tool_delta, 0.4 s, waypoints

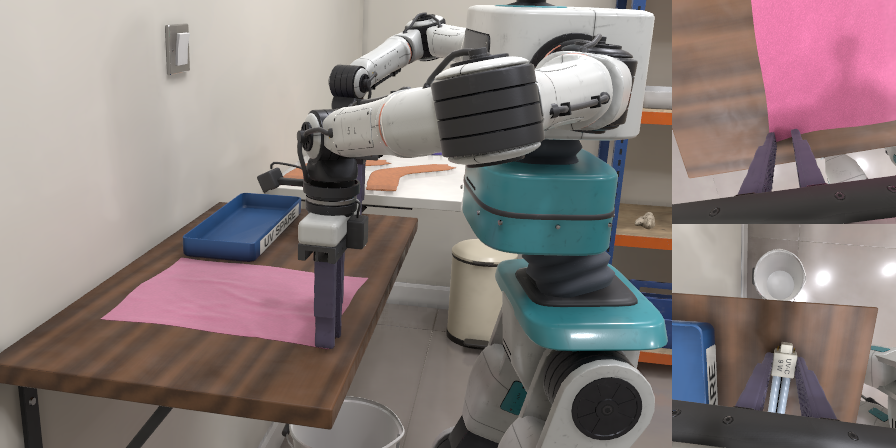R 28 416 1447, 0 100 0, 96 0 -30, 33. L -1 421 914, 0 100 0, 25 0 97, 24. Base. Camera 434, 1 29 96, 100 -2 0

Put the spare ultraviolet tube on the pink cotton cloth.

R492499468501500500494 L500500501500500499500 B499500500
